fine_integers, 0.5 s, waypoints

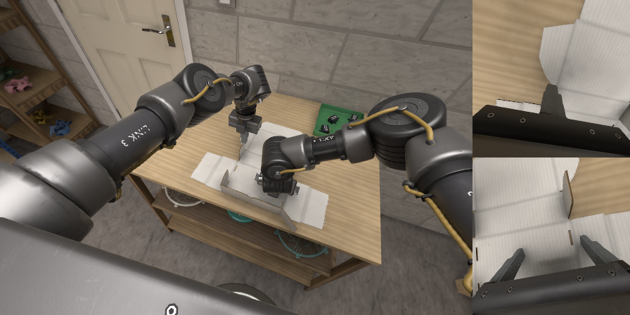R 524 -16 18, 47 -5 -88, -11 -99 0, 110. L 674 139 50, 0 0 -100, -15 -99 0, 0. Base. Head 15 52. Camera 120 20 667, 59 16 -79, 27 -96 0
52413,-1571,1780,30167,-1717,7564,10956,67357,13937,5007,-31331,2295,-27,0,0,0,0,2690,9138

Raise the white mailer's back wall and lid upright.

52365,-1578,690,30284,-1474,7219,10989,65883,13499,5333,-31343,2288,-54,0,9,0,-9,2689,9139
